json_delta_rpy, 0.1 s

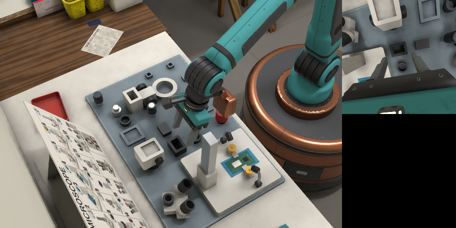R 756 116 73, 29 0 -96, -1 -100 0, 64. Camera 1164 743 1183, -30 -51 -80, -85 53 -2

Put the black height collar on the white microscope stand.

{"arm": {"position": {"x": 0.4, "y": 0.0, "z": -2.7}, "grip": 0.57}}
